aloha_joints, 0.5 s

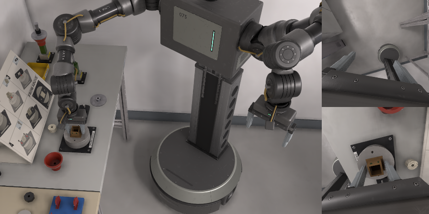R joints 83 30 -106 75 -69 -1 102, 581 -291 68, 0 0 -100, 55 -84 0, 52. L joints -12 141 17 111 -65 45 134, 416 445 464, 0 0 -100, 0 -100 0, 110. Torso joints 821. Camera 1184 621 1413, -52 -39 -76, -60 80 0
[-0.215, 2.467, 0.290, 1.929, -1.141, 0.781, 2.347, 1.00, 1.448, 0.531, -1.853, 1.312, -1.209, -0.016, 1.782, 0.47, 0.821]

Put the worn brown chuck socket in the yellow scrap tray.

[-0.215, 2.467, 0.289, 1.929, -1.141, 0.781, 2.347, 1.00, 1.447, 0.534, -1.851, 1.319, -1.209, -0.021, 1.788, 0.23, 0.821]
